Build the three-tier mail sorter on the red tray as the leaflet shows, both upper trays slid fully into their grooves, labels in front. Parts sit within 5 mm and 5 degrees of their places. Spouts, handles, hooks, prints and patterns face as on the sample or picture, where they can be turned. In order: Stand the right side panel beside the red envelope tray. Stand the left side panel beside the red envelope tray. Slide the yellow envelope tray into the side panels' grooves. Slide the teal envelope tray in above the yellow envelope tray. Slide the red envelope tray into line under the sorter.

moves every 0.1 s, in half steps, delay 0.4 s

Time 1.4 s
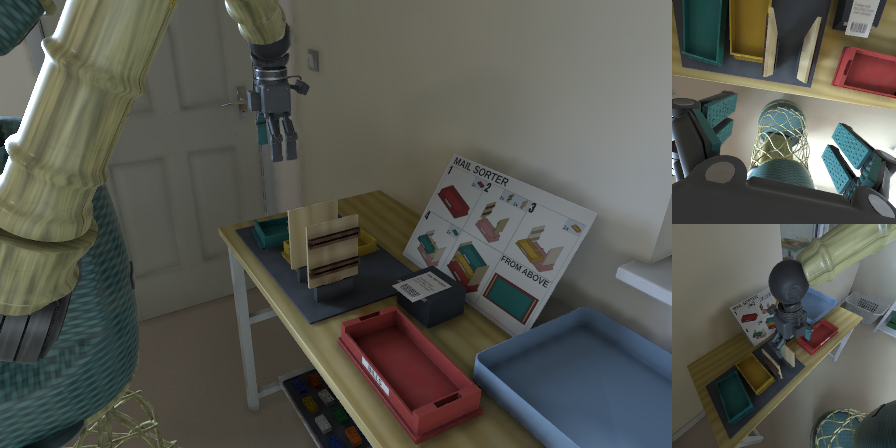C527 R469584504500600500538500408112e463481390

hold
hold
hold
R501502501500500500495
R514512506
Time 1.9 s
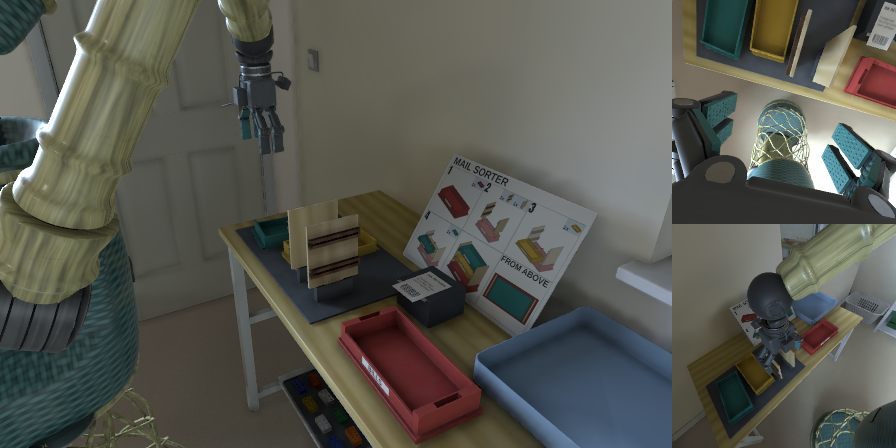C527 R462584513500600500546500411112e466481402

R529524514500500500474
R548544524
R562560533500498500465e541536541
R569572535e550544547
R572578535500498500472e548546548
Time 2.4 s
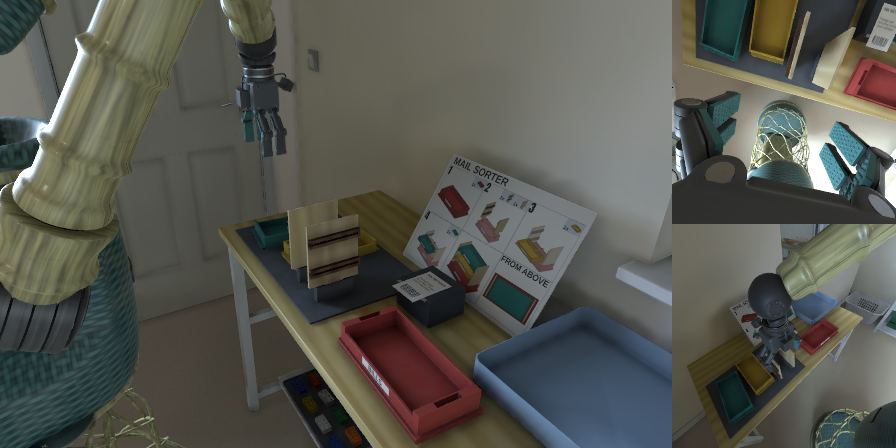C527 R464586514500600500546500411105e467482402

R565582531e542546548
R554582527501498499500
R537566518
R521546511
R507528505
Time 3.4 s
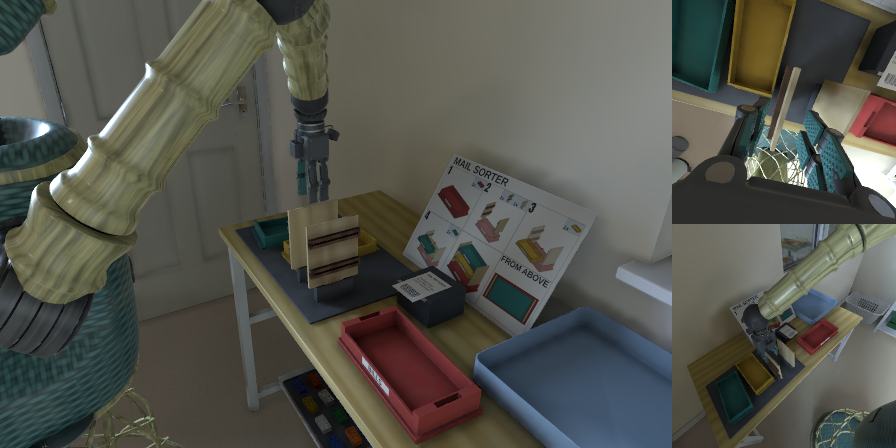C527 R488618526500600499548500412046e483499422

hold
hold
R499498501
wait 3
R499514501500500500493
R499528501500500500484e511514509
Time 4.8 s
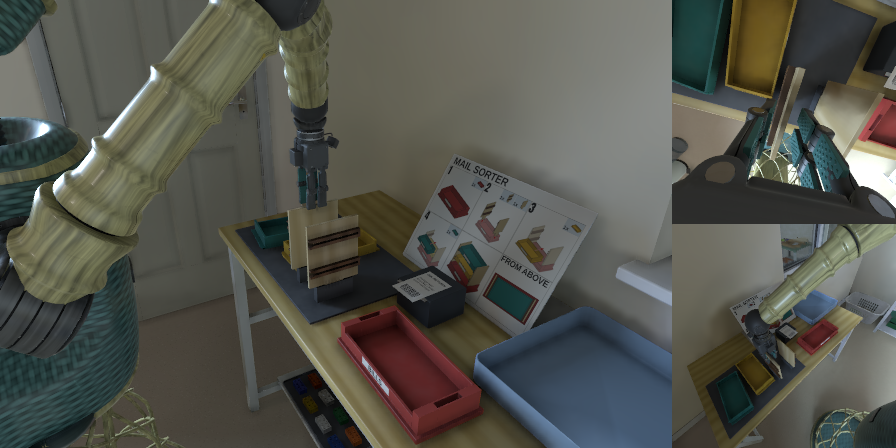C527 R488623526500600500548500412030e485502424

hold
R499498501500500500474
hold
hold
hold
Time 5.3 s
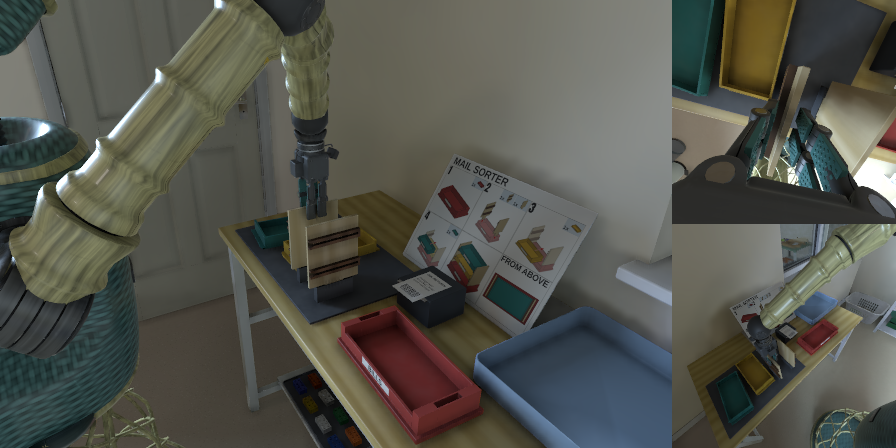C527 R488629526500600499548500412026e485503427

hold
hold
R500482500
R500462500
R499444499e496484474
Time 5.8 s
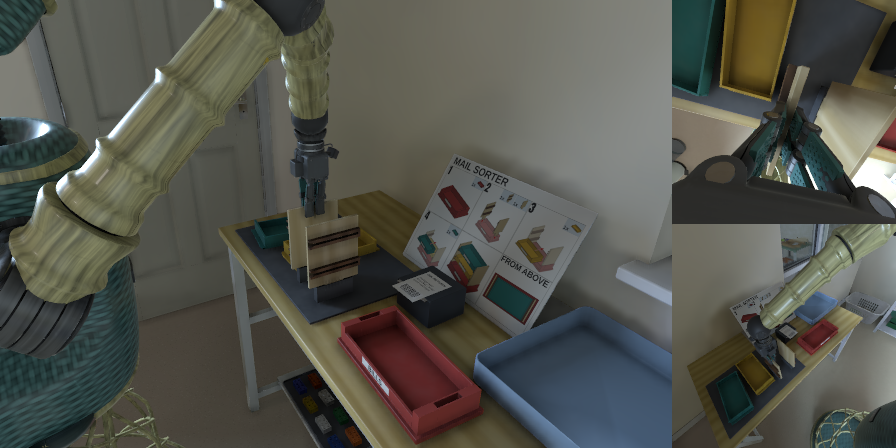C527 R488629526500600499548500412007e485503427

R499436499
R501428499
R502420496
R505408488e488474457
R508398479e490474447
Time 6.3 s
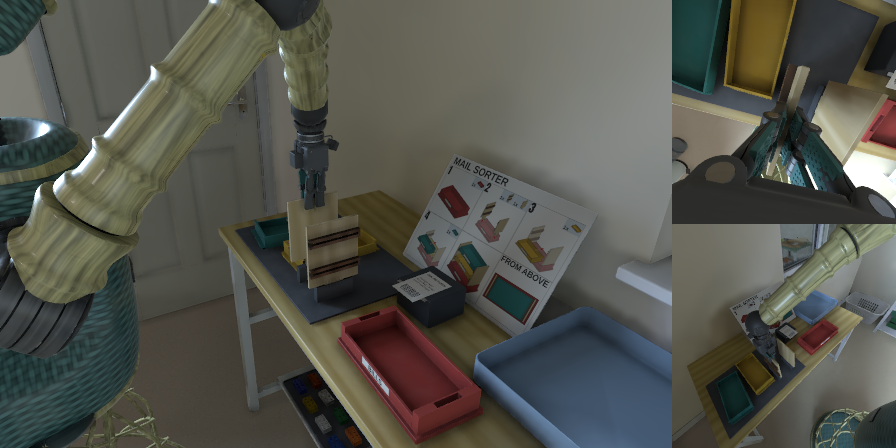C527 R488622526500600499548500412007e484501424

R511396474e488474444
R515396468e485474444
R518400463e485476441
R523408453e488478438
R533424438e494484427
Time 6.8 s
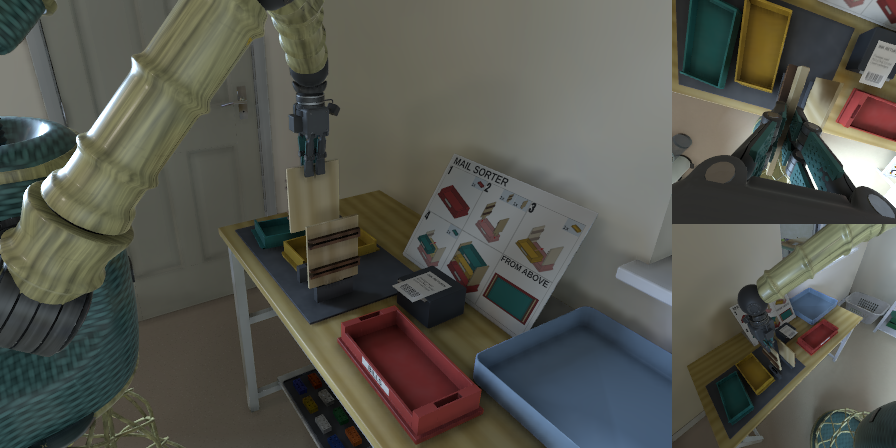C527 R489599524500600500548500412007e481494413

R541444423500502500500e502492418
R546474413e509500414
R549498408e512508414
R551516407e515514414
R548524407e515518417
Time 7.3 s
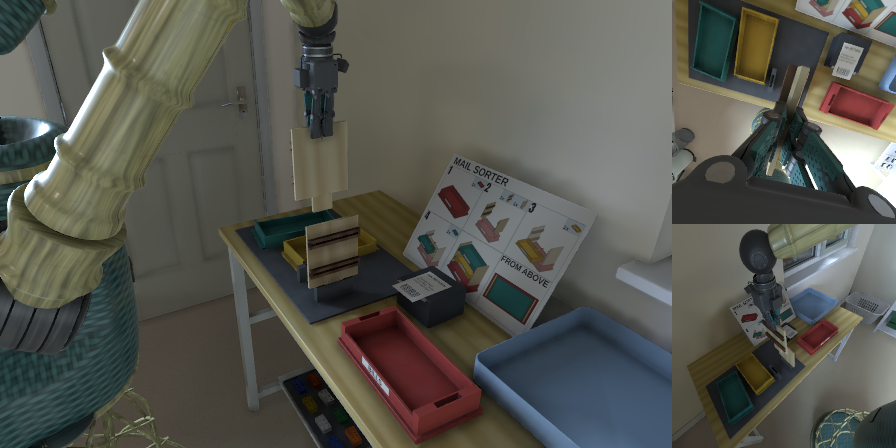C527 R495574512500600500548500412007e478488396

R548530407e515520420
R548532409500502500500e513522421
R548532409e513526421
R548532409e512528423
R548532409e510530427
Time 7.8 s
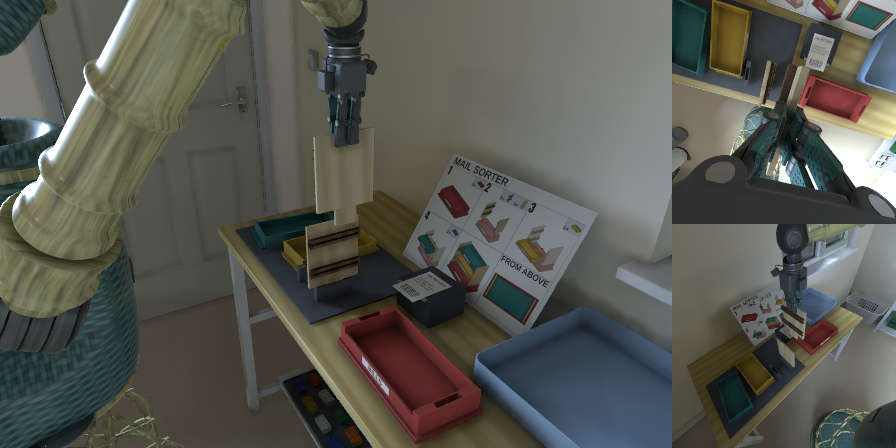C527 R508573487500600500547500412007e481490372

R546534411e507532427
R546534411499502499500e506536428
R546534411e504538429
R546534411e503538431
R546534411e501540432
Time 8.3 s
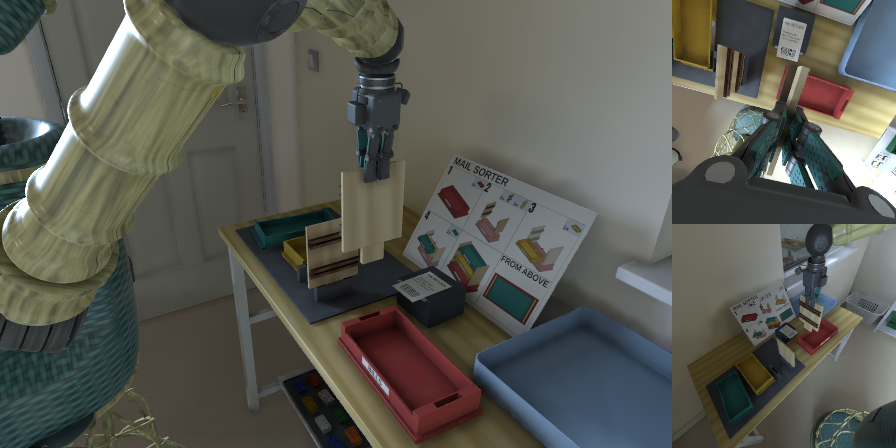C527 R521582462499600501547501412007e485498350

R546536411e500542433
R546538411499502501500e500544436
R546542413e499546439
R545544415e498548440
R540550422499500499500e499546448
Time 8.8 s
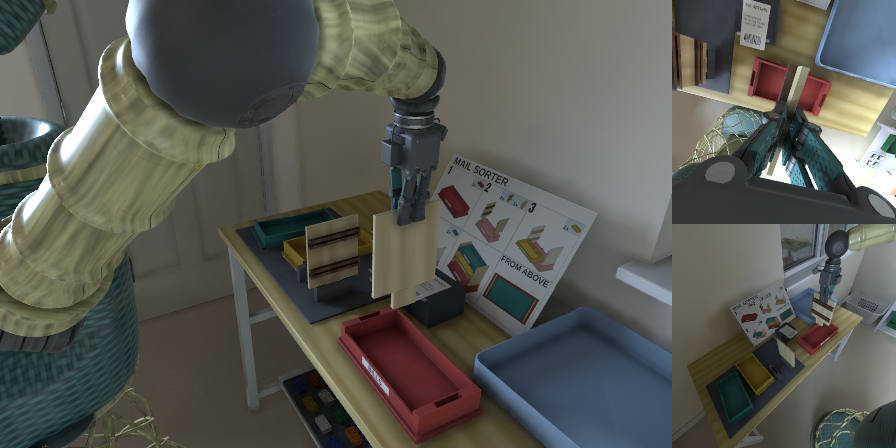C527 R534592437500600500546501411007e486508330

R535552431e500542457
R524546455e503532473
R513536478
R505524493
R500512500
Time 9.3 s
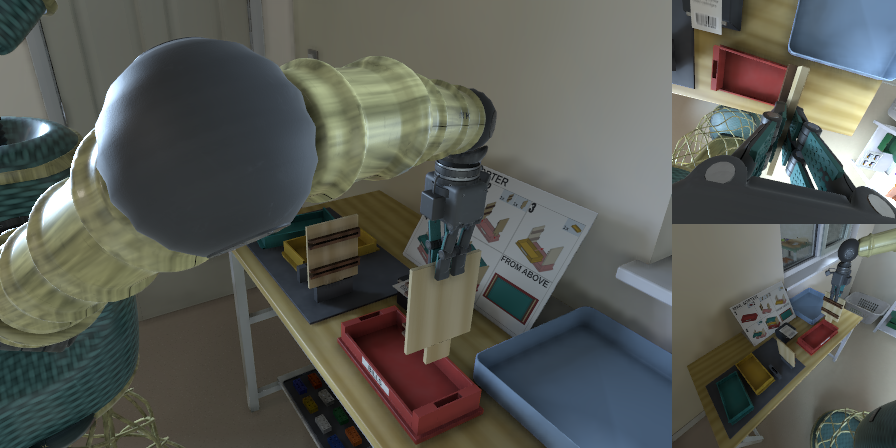C527 R547604414499600500545501411007e486522313

R499504501
hold
hold
hold
hold
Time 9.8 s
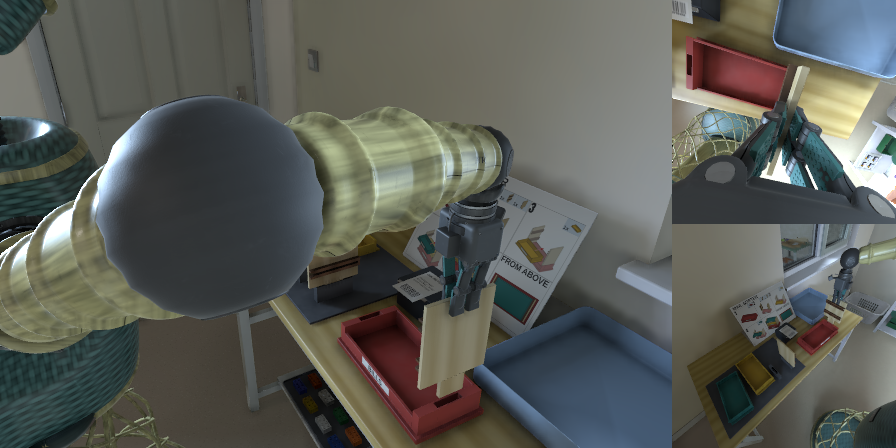C527 R550614407499600500545500411007e487527309

hold
R500496503
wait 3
R496506496
R496514493
R496518496
R499518499
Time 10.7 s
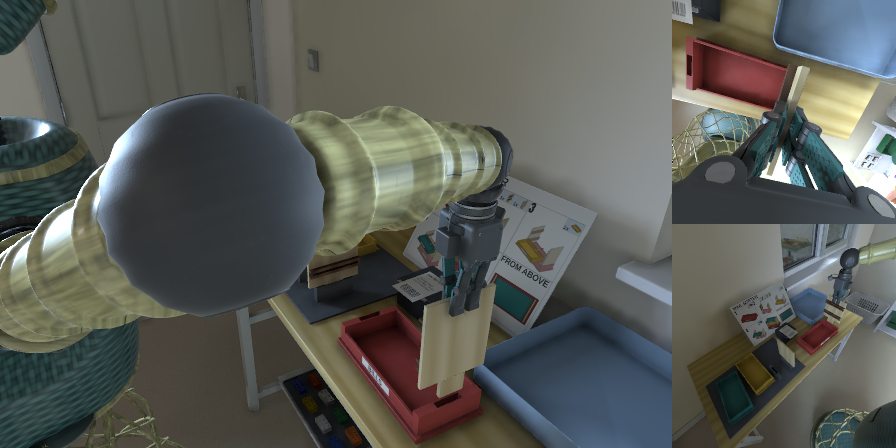C527 R550614407499600500545500411007e487527309

R499518501
R499520501e507512499
R499526501
R500538500
R501542499
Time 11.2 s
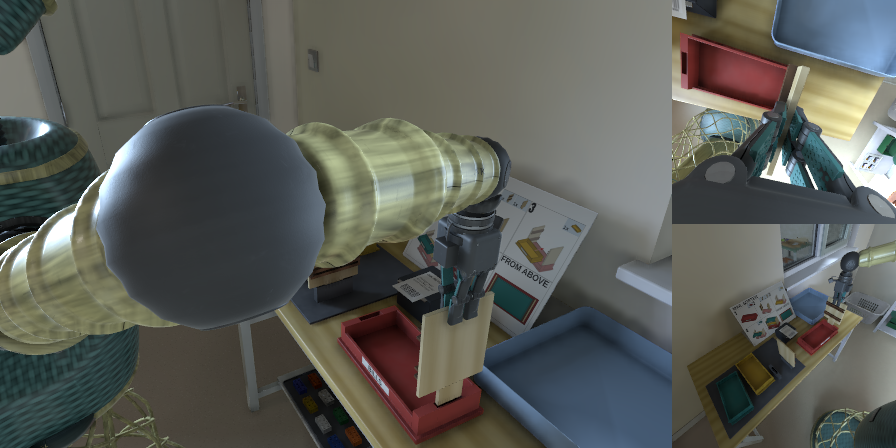C527 R550617406500600500545500411007e487528309

R500538500
R499532501
R499526501
hold
hold
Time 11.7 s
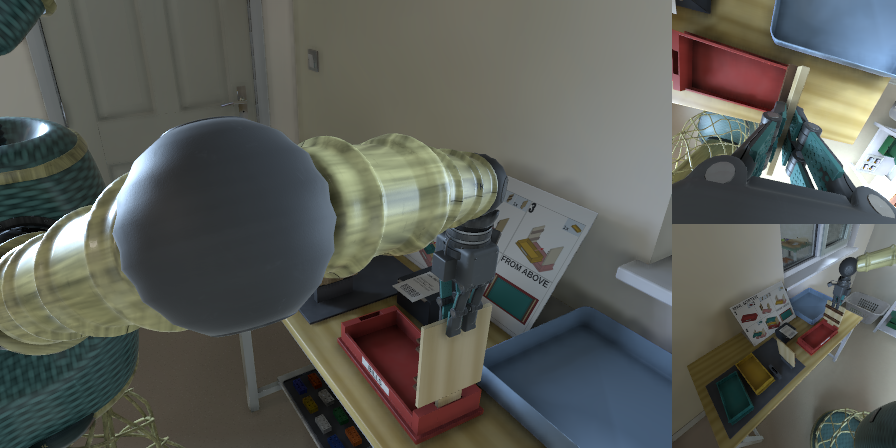C527 R550624406499600500545500411007e489530309

hold
R500506500
R499500501500500500519
hold
hold
hold
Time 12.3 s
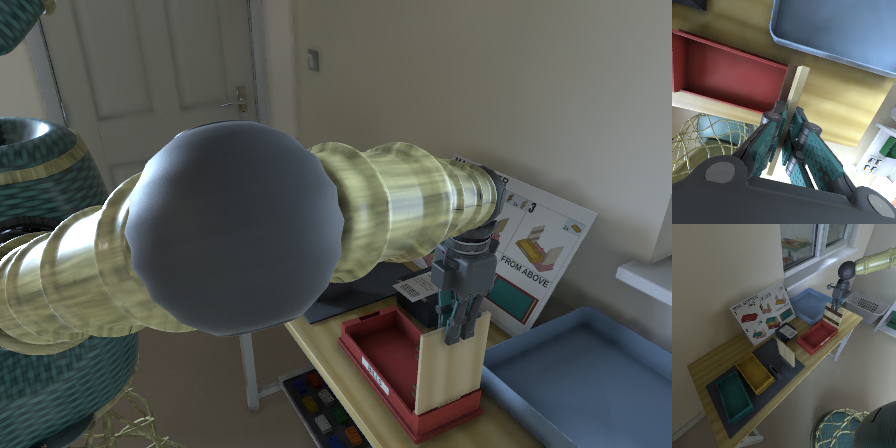C527 R550627406500600500545500411007e490530310

hold
hold
R500480503e498502494
R498458504
R495436510
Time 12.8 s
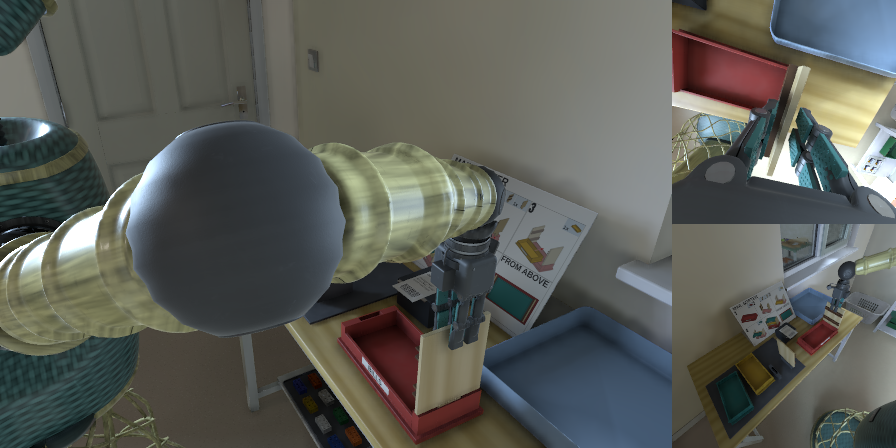C527 R550627406500600500545500411026e490530310

R489424521
R474434549e495462528
R460456578e508460549
R453480595e516458566
R452494599500498500503e517458573
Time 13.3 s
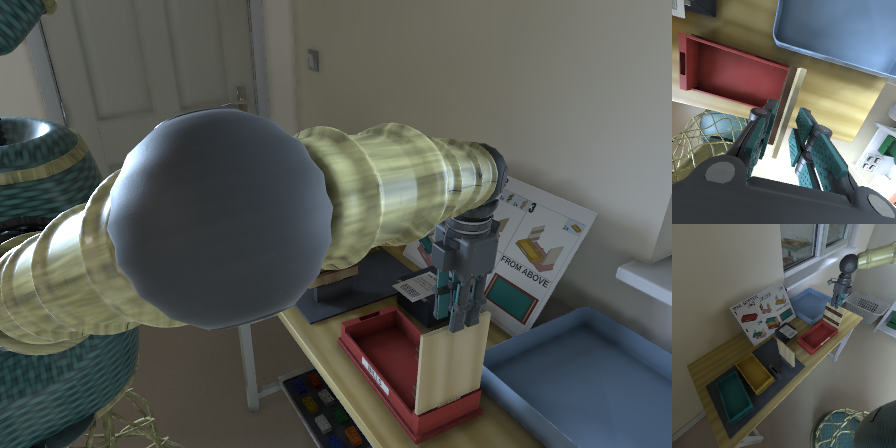C527 R549617408500600500545500411026e488528309

R449502599e518462578
R449506599501498501503e519466579
R449506599e519468582
R449502599501498501504e515470583
R447498600e510470587
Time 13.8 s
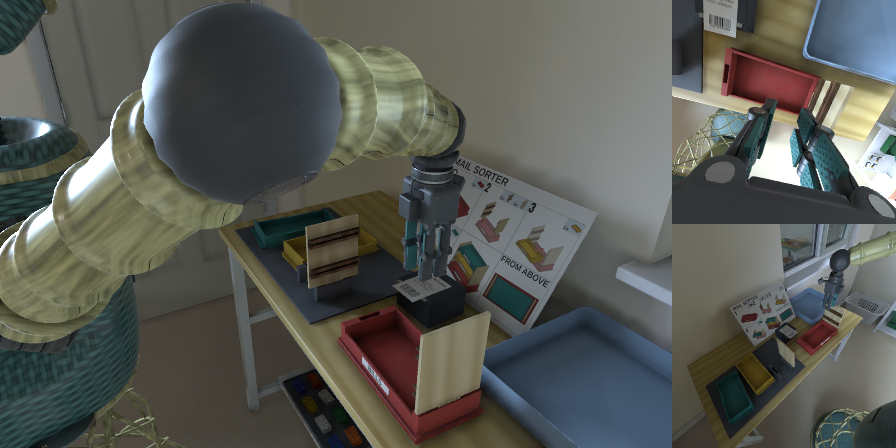C527 R538609430500600499546499411029e489517323

R447496600501498499504e509474588
R450494600e507476590
R450496598501498501504e505480590
R450498598e503482591
R452500599e502486592
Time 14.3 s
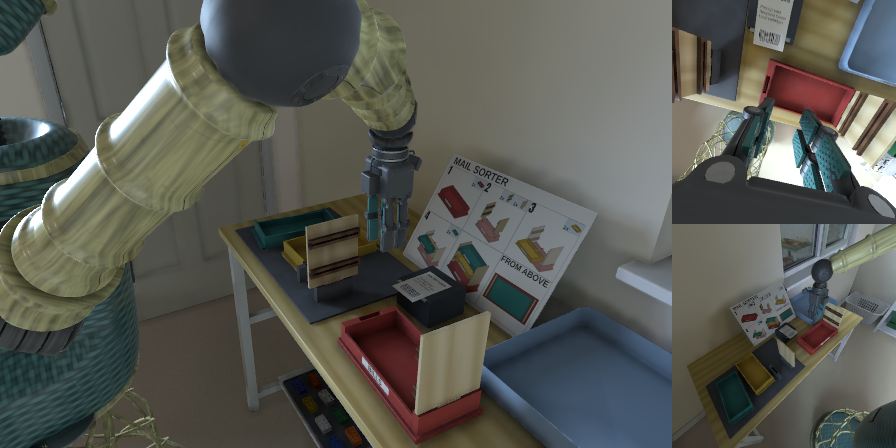C527 R524609456500600499547499412040e493507347

R452506599e500488596
R452510599e497492596
R453520592e500500594
R458530583e502506587
R471534558e503510564
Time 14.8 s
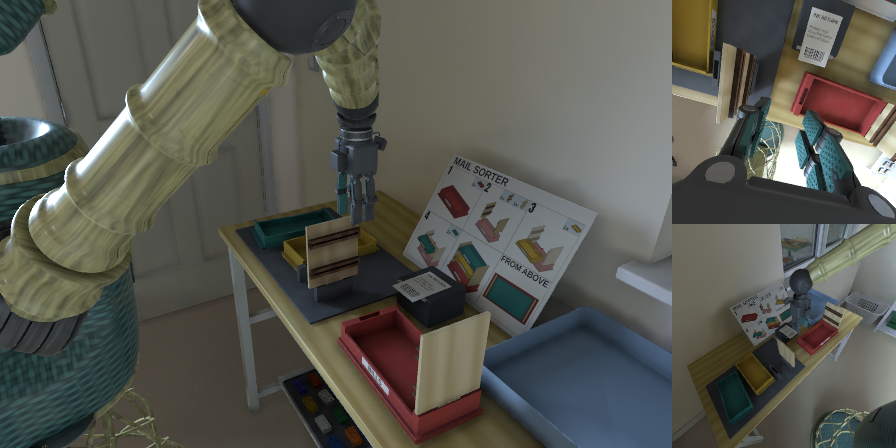C527 R511609483500600499548499412044e494501372

R485532532
R495524512
R498516504
hold
hold
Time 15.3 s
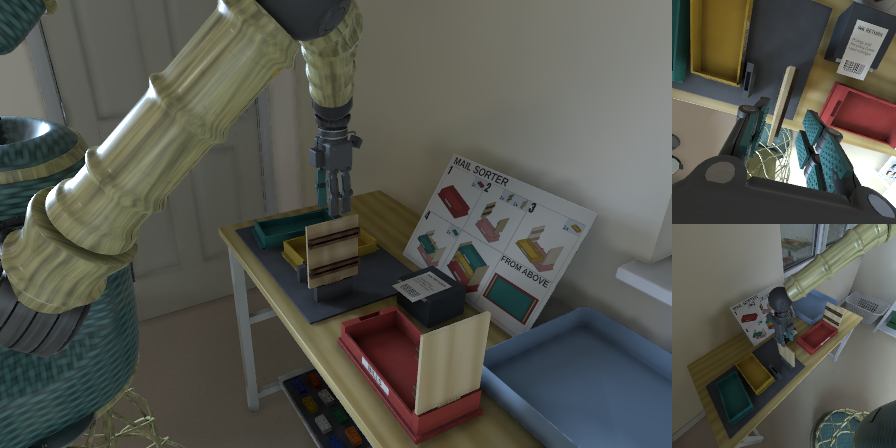C527 R500615503500600499548499412044e493501396

hold
hold
R500500500
R500502500
R500502497
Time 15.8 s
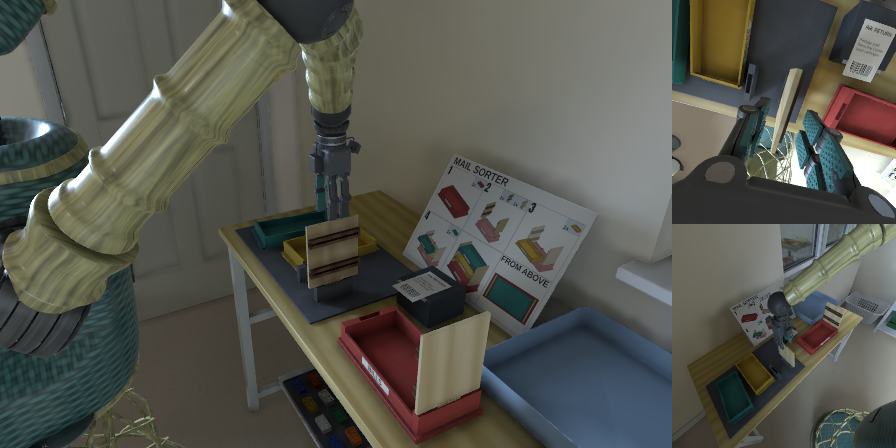C527 R500618504500600500548500412044e494502399

hold
hold
hold
R499514501500500500495
R499528501500500500486
R499538501e509512516
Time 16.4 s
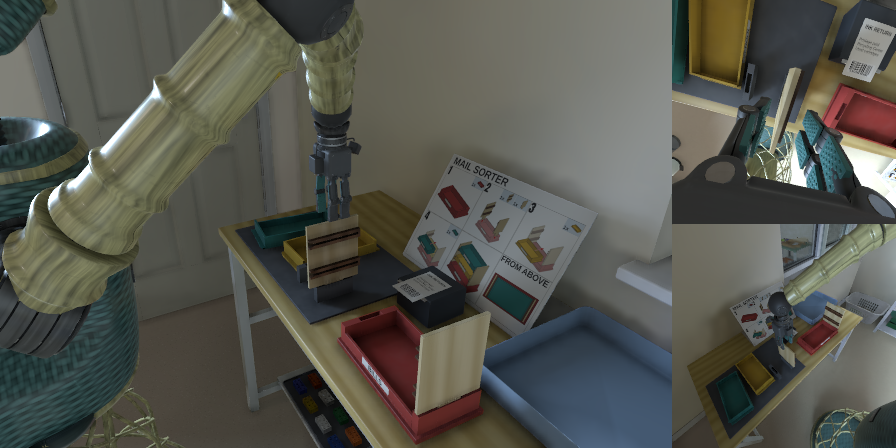C527 R500619504500600500548500412044e494502399

R499540501499500499496e512514516
R500534500
R500524500
R499512499
hold
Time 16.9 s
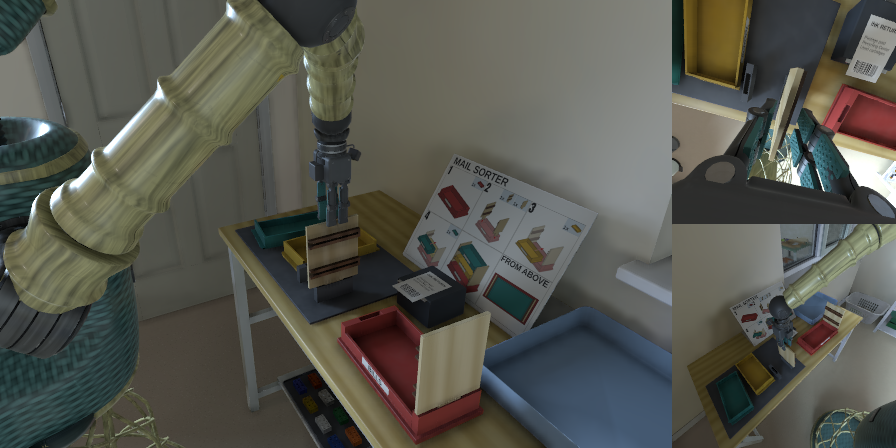C527 R500624504500600500548500412030e495504401

hold
R500498503500500500473
hold
hold
hold
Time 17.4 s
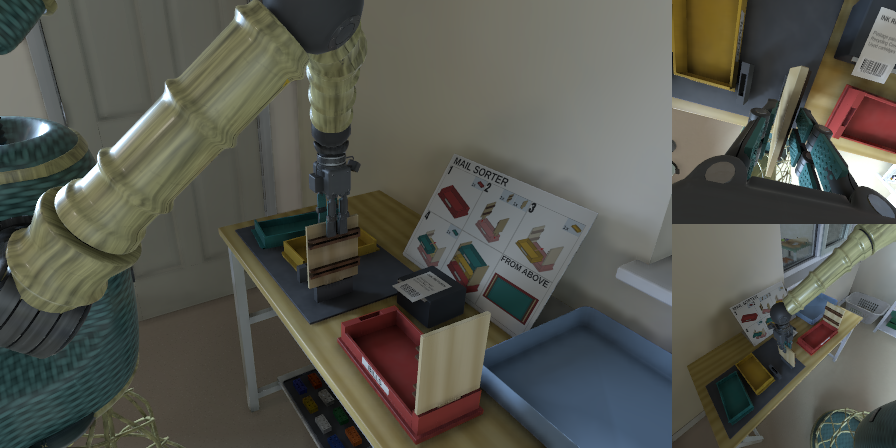C527 R500629504500600499548499412027e496506403

hold
hold
hold
hold
R499484499
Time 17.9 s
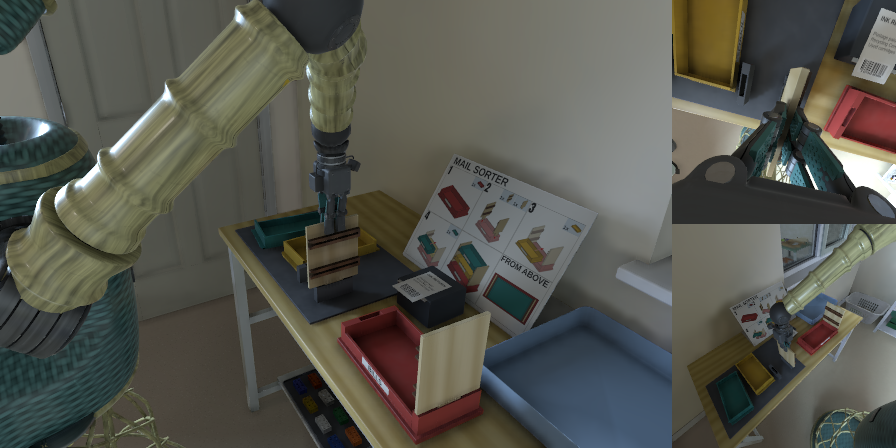C527 R500629504500600499548499412007e496506403

R499466499
R500448500
R500440500e490484474
R502436496e491486468
R508436485
R522444459500502500500
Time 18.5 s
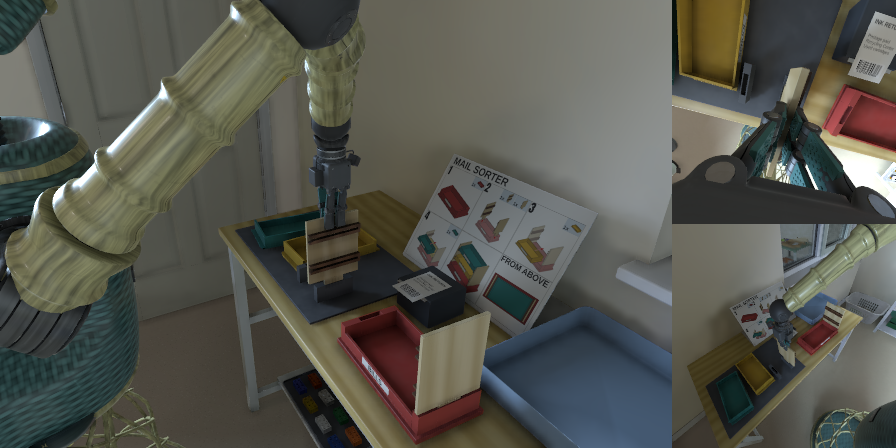C527 R500624504500600499548499412007e495504402

R535454434e498490419
R543470419503502500500e506500407
R546484413501504501500e504506408
R546494413e504510414
R546502413499502499500e504514417
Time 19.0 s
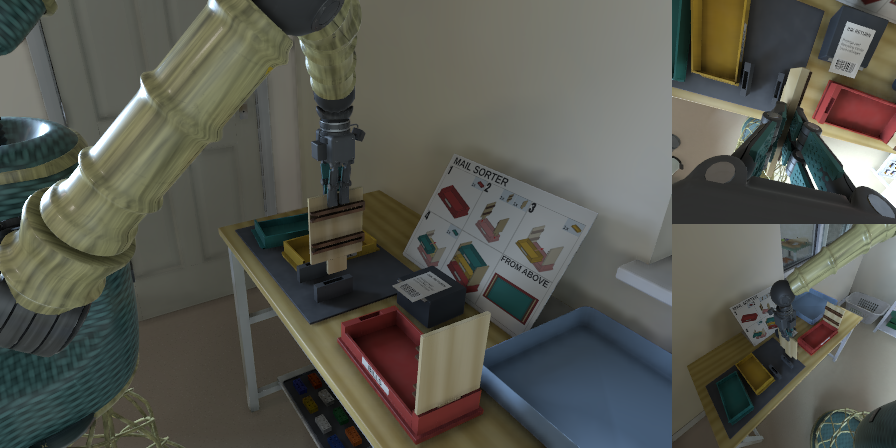C527 R503608498500600499547499412007e492499392

R542516420499502499500e504516427
R535528431e506520444
R524532455
R511526479
R503518495
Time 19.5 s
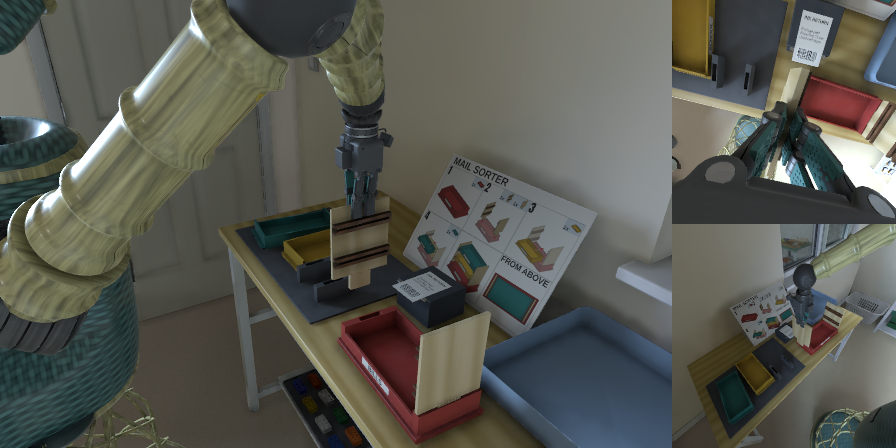C527 R516606475500600501545501411007e493501367

R500512500
hold
hold
hold
hold
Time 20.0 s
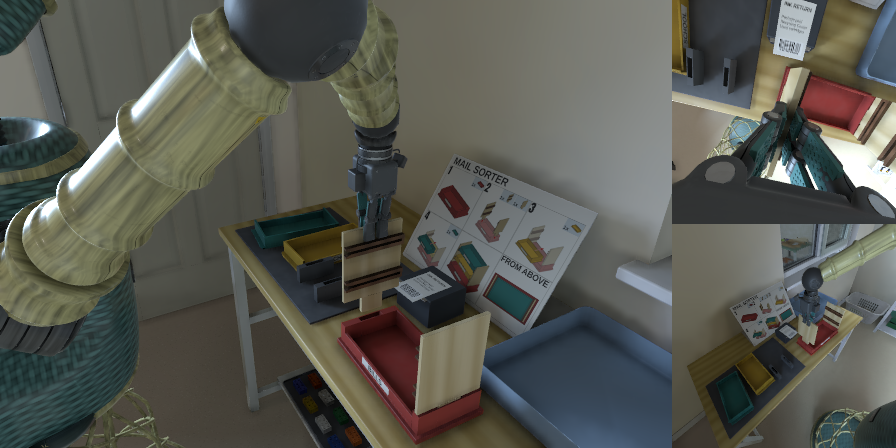C527 R520613466500600500545500411007e495505359

hold
R499506501
R497514503
R499518501
R500520500
R499520499
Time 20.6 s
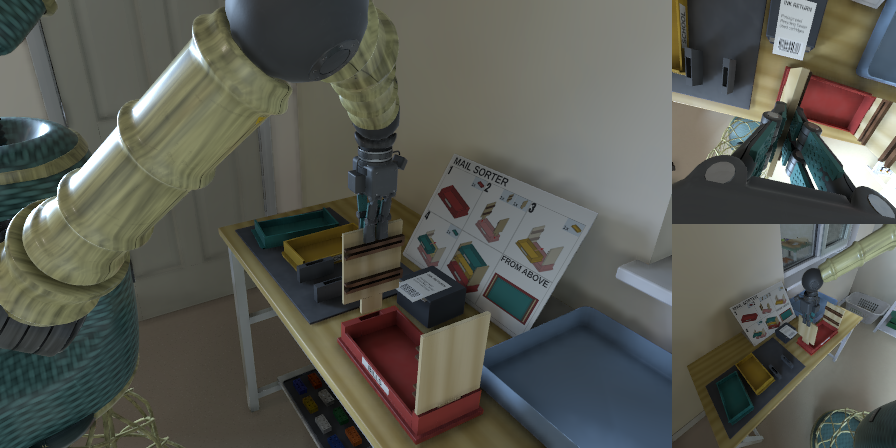C527 R520614466500600500545500411007e495505359

R500520500e509508508
R499524501e512512508
R499536501e514514509
R500542500e513514512
R501536501e513514512
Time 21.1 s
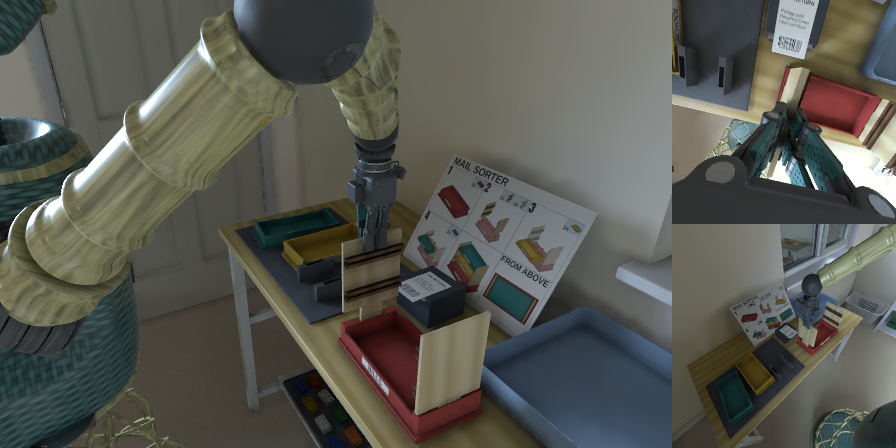C527 R520619466500600500545500411007e496506361

R500528500500500500500e511512509
R499522501
R500516500
hold
hold
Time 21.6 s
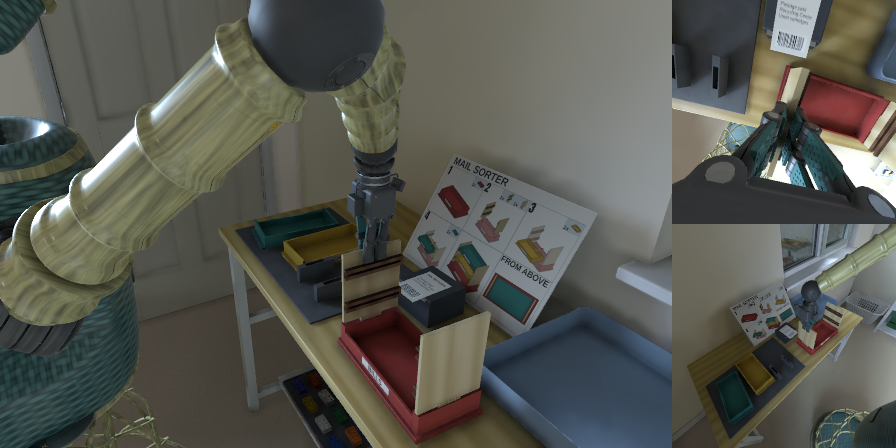C527 R520626466500600500545500411007e499508363

R500506500
R500502500500500500519
R500500500
hold
hold
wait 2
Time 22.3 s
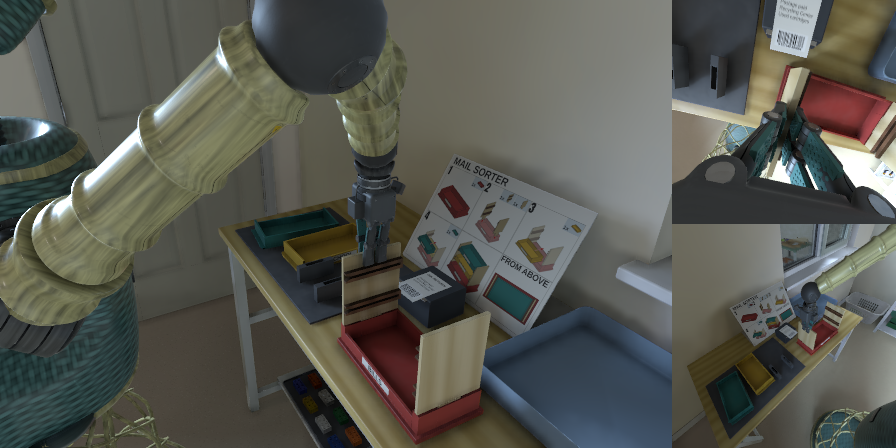C527 R520627466500600500545500411009e500509364

R499482501
R497460503
R495436510e482484489
R492426524e482480497
R481446554e489480536
